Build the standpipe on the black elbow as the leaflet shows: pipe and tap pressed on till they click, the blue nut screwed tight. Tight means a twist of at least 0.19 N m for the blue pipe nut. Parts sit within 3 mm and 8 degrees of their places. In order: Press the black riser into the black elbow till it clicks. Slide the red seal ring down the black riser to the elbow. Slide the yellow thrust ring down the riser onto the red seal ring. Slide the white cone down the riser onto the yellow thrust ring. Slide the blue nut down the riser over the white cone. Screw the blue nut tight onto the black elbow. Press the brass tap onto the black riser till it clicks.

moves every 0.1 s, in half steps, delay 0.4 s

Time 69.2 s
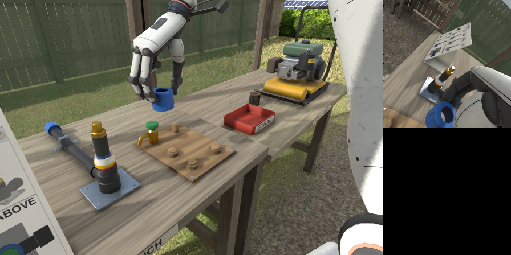C529 R477552394500600501426501433051t521530676i534602678m509602678r486560580l469560573e541480325

R432478423498466499500
R436488430497472501500
R443496438497476501500
R459502452497482501500
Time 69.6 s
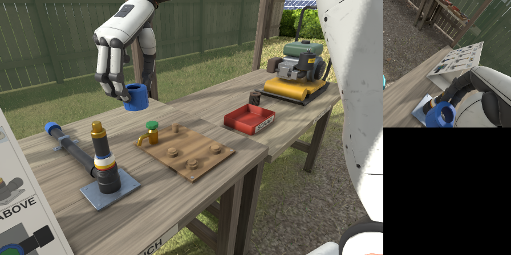C529 R463545378500600501444501417051t521530676i534602678m509602678r486560580l469560573e534480322

R474502466497488501500
R489500481
R499498493499498502500
hold
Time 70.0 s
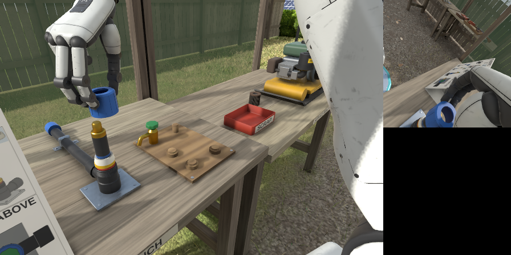C529 R451543365500600501461501408051t521530676i534602678m509602678r486560580l469560573e527481319

hold
hold
hold
R504498500
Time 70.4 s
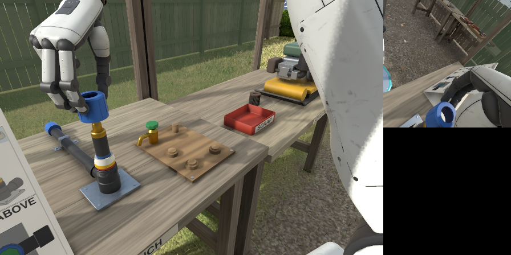C529 R447543361500600500467500406051t521530676i534602678m509602678r486560580l469560573e524482319

hold
R504498500
hold
hold
R503512499
